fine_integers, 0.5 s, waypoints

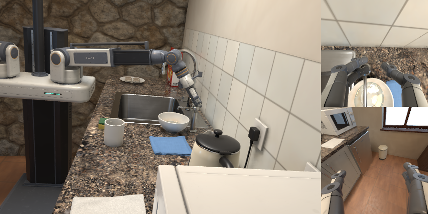R 651 -186 176, 79 36 -50, 40 -92 -3, 126, tips 0 -75 146, 12 74 147, -12 74 147. L 340 832 150, 17 57 -81, 99 -10 14, 28, tips 0 24 145, 12 -22 147, -12 -19 144. Camera 1507 500 511, -94 13 -32, 9 99 11
65114,-18584,17617,-24865,-4951,-14307,12610,0,-7487,14559,1152,7361,14675,-1151,7361,14675,34027,83162,15048,-19763,-18701,-7695,2763,0,2408,14521,1151,-2243,14685,-1152,-1887,14383

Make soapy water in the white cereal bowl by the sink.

65271,-18336,17606,-24877,-4966,-14295,12610,0,-7487,14559,1152,7360,14675,-1151,7360,14675,34464,83014,17494,-19831,-18916,-7687,3398,0,2476,14532,1152,-2260,14685,-1151,-3251,15081
